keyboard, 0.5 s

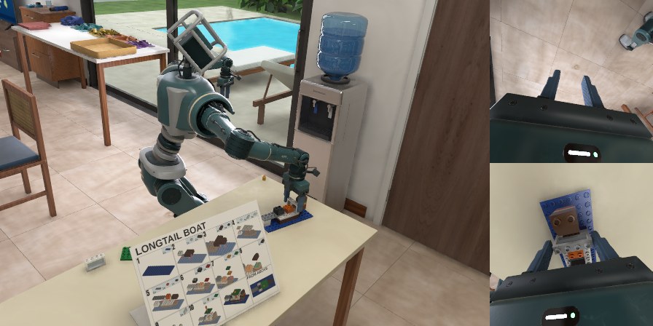R 246 910 1424, 0 100 0, 55 0 -84, 73. L -72 812 2406, -1 100 0, -54 0 -84, 41. Base. Camera 967, 3 46 89, 100 -6 0

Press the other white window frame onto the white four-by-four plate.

R> r14
